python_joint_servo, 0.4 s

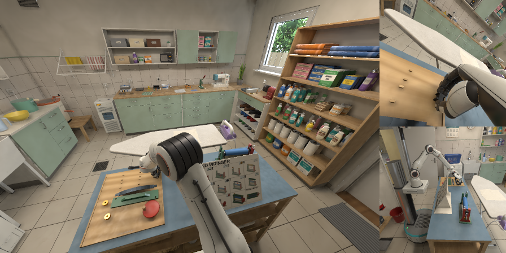R joints -28 36 103 -73 31 90, 668 244 37, 0 0 -100, 97 -24 0, 20, tips 21 45 177, 34 87 178, 9 86 178, -14 57 92, -30 56 84. Torso joints 587. Base. Camera 30 139 816, 83 -18 -53, -21 -98 0
arm.servo_j([-0.494, 0.620, 1.805, -1.270, 0.535, 1.576])
arm.gripper.move(0.020)
arm.move_thumb(0.021, 0.045, 0.177)
arm.move_index(0.034, 0.087, 0.178)
arm.move_middle(0.009, 0.086, 0.178)
arm.move_ring(-0.014, 0.057, 0.092)
arm.move_little(-0.030, 0.056, 0.084)
torso.move(0.587)
base.move(0.000, 0.000, 0.000)

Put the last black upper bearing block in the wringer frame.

arm.servo_j([-0.484, 0.562, 1.813, -1.190, 0.573, 1.488])
arm.gripper.move(0.004)
arm.move_thumb(0.022, 0.060, 0.173)
arm.move_index(0.033, 0.078, 0.176)
arm.move_middle(0.009, 0.078, 0.175)
arm.move_ring(-0.014, 0.057, 0.086)
arm.move_little(-0.029, 0.057, 0.078)
